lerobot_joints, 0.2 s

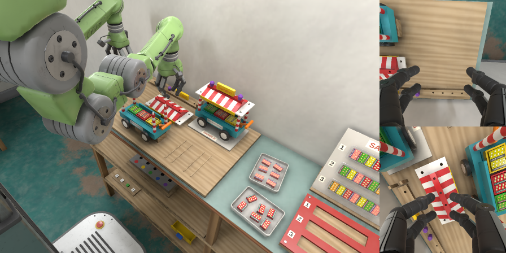R joints -23 15 59 22 139 120 1, 564 5 133, -1 -1 -100, -94 33 1, 25, tips 18 -21 147, 18 20 147, -18 20 146, -18 -20 147. L joints 8 -8 75 42 54 -140 -43, 524 261 171, 0 0 -100, -3 100 0, 82, tips 18 49 147, 18 -49 147, -18 -49 147, -18 49 147. Torso joints 791. Base. Camera -24 -585 732, 56 46 -69, 66 -75 4
{"right_j1.pos": -22.9, "right_j2.pos": 15.5, "right_j3.pos": 59.3, "right_j4.pos": 22.1, "right_j5.pos": 138.7, "right_j6.pos": 120.2, "right_j7.pos": 1.0, "right_grip.pos": 19, "right_thumb_x.pos": 18.4, "right_thumb_y.pos": -20.6, "right_thumb_z.pos": 146.6, "right_index_x.pos": 18.4, "right_index_y.pos": 19.9, "right_index_z.pos": 146.7, "right_middle_x.pos": -18.4, "right_middle_y.pos": 19.9, "right_middle_z.pos": 146.2, "right_ring_x.pos": -18.4, "right_ring_y.pos": -20.3, "right_ring_z.pos": 146.6, "left_j1.pos": 8.0, "left_j2.pos": -8.4, "left_j3.pos": 75.5, "left_j4.pos": 42.0, "left_j5.pos": 53.7, "left_j6.pos": -139.7, "left_j7.pos": -42.7, "left_grip.pos": 65, "left_thumb_x.pos": 18.0, "left_thumb_y.pos": 49.1, "left_thumb_z.pos": 146.7, "left_index_x.pos": 18.4, "left_index_y.pos": -49.0, "left_index_z.pos": 146.7, "left_middle_x.pos": -18.4, "left_middle_y.pos": -48.9, "left_middle_z.pos": 147.0, "left_ring_x.pos": -18.4, "left_ring_y.pos": 49.1, "left_ring_z.pos": 146.7, "t1.pos": 790.7, "forward.pos": 0.0, "left.pos": 0.0, "turn_left.pos": 0.0}

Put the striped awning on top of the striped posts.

{"right_j1.pos": -23.9, "right_j2.pos": 18.5, "right_j3.pos": 53.5, "right_j4.pos": 20.8, "right_j5.pos": 142.8, "right_j6.pos": 113.6, "right_j7.pos": -8.2, "right_grip.pos": 20, "right_thumb_x.pos": 18.4, "right_thumb_y.pos": -20.4, "right_thumb_z.pos": 147.0, "right_index_x.pos": 18.4, "right_index_y.pos": 20.8, "right_index_z.pos": 146.7, "right_middle_x.pos": -18.4, "right_middle_y.pos": 20.3, "right_middle_z.pos": 146.3, "right_ring_x.pos": -18.4, "right_ring_y.pos": -20.3, "right_ring_z.pos": 147.0, "left_j1.pos": 8.0, "left_j2.pos": -8.2, "left_j3.pos": 75.4, "left_j4.pos": 41.8, "left_j5.pos": 53.7, "left_j6.pos": -139.6, "left_j7.pos": -42.4, "left_grip.pos": 65, "left_thumb_x.pos": 18.1, "left_thumb_y.pos": 48.6, "left_thumb_z.pos": 146.7, "left_index_x.pos": 18.4, "left_index_y.pos": -48.7, "left_index_z.pos": 146.6, "left_middle_x.pos": -18.4, "left_middle_y.pos": -48.6, "left_middle_z.pos": 147.0, "left_ring_x.pos": -18.4, "left_ring_y.pos": 48.7, "left_ring_z.pos": 146.7, "t1.pos": 790.7, "forward.pos": 0.0, "left.pos": 0.0, "turn_left.pos": 0.0}
